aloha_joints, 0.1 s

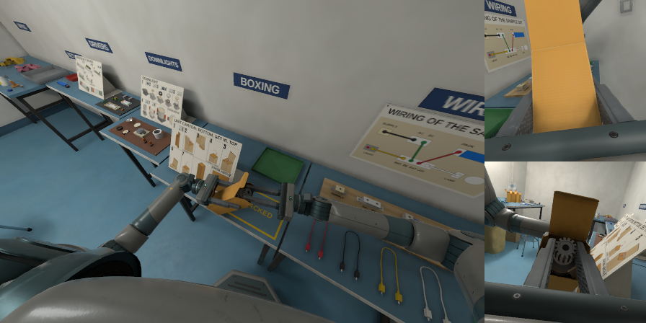R joints 48 42 -90 112 4 19 -140, 435 61 217, 2 100 0, 100 -2 5, 32. L joints 4 29 -17 98 -61 76 -88, 438 92 162, -7 -100 1, -100 7 0, 71. Torso joints 832. Base. Camera 130 17 754, 64 14 -76, 21 -98 0
[0.072, 0.510, -0.290, 1.708, -1.059, 1.324, -1.529, 0.55, 0.831, 0.735, -1.579, 1.961, 0.070, 0.326, -2.435, 0.25, 0.832, 0.000, 0.000, 0.000]

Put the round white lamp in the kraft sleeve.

[0.072, 0.507, -0.289, 1.702, -1.053, 1.329, -1.534, 0.48, 0.810, 0.705, -1.574, 1.927, 0.061, 0.330, -2.443, 0.33, 0.832, 0.000, 0.000, 0.000]
